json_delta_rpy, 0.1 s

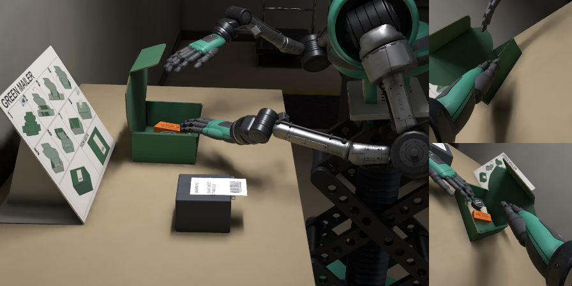R 481 -58 911, 20 18 -96, 61 74 26, 29, tips 55 104 74, 27 144 97, 4 153 102, -18 145 98, -40 123 85. L 400 173 793, 34 -26 -91, -73 54 -42, 29, tips 55 -104 74, 27 -143 97, 4 -153 102, -18 -145 97, -40 -123 85. Base. Camera 172 1639 1446, 14 -91 -39, -99 -16 2

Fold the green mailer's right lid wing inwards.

{"right": {"position": {"x": 12.6, "y": -20.1, "z": -3.5}, "rotation": {"roll": 0.0, "pitch": -0.9, "yaw": 2.4}, "grip": 0.30}, "left": {"grip": 0.15}}
